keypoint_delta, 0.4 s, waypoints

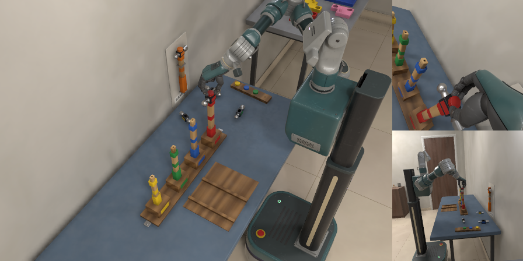R 18 993 1095, -4 100 1, -100 -4 1, 18, tips 15 31 124, 24 63 125, 6 65 125, -10 40 59, -21 40 53. Base. Camera 1304, -3 74 67, 100 4 0

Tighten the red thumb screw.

R498500495480500490525501526t501513496i498494498m500494498r500501498l500501499 B500500500
